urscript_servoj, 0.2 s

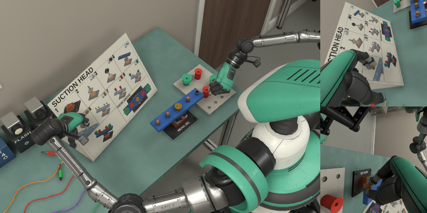R joints 98 74 -93 129 125 -52 -108, 376 -94 972, 47 41 -78, -71 70 -5, 3, tips 14 30 125, 17 51 125, 7 45 63, -10 42 56, -22 41 51. L joints 64 61 -23 74 95 -99 -52, 520 419 1052, 1 0 -100, -51 86 0, 65, tips 15 -7 125, 24 -87 126, 7 -87 125, -10 -41 66, -21 -39 59. Torso joints 237. Base. Camera -102 610 2099, 41 -37 -83, -68 -74 -1
servoj([1.7092, 1.2833, -1.6285, 2.2571, 2.1759, -0.9062, -1.8766]) # right
rq_move(248) # right
set_thumb([0.014, 0.030, 0.125]) # right
set_index([0.017, 0.051, 0.125]) # right
set_middle([0.007, 0.045, 0.063]) # right
set_ring([-0.010, 0.042, 0.056]) # right
set_little([-0.022, 0.041, 0.051]) # right
servoj([1.1248, 1.0672, -0.3937, 1.2993, 1.6504, -1.7256, -0.9024]) # left
rq_move(82) # left
set_thumb([0.015, -0.007, 0.125]) # left
set_index([0.024, -0.087, 0.126]) # left
set_middle([0.007, -0.087, 0.125]) # left
set_ring([-0.010, -0.041, 0.066]) # left
set_little([-0.021, -0.039, 0.059]) # left
set_torso([0.237])
set_base([0.000, 0.000, 0.0000])

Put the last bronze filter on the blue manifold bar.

servoj([1.7799, 1.1799, -1.5891, 2.2175, 2.1207, -0.9172, -1.6881]) # right
rq_move(254) # right
set_thumb([0.016, 0.045, 0.121]) # right
set_index([0.018, 0.043, 0.122]) # right
set_little([-0.021, 0.040, 0.052]) # right
servoj([1.1296, 1.0652, -0.3948, 1.2966, 1.6488, -1.7279, -0.9022]) # left
set_middle([0.007, -0.086, 0.125]) # left
